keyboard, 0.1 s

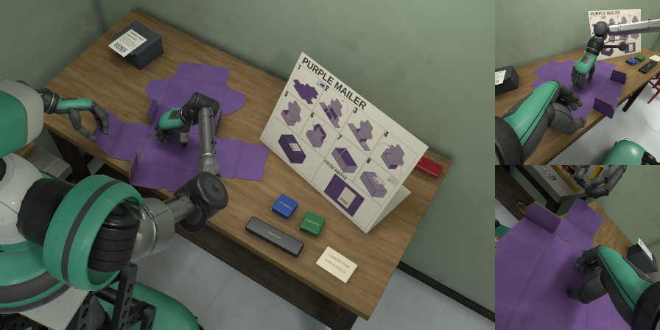R -219 1286 914, 0 100 0, -94 0 34, 42, tips 16 18 124, 21 74 125, 4 77 125, -13 76 122, -28 78 110. L -413 1183 868, 40 82 -42, -76 5 -64, 21, tips 15 -29 124, 21 -65 125, 4 -65 125, -12 -65 121, -27 -67 109. Base. Camera 2103, 0 84 54, 100 0 0

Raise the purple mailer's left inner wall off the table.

L> d5 s4 i2 e3 j1 z3 thumb 0 1 0 index 0 -1 0
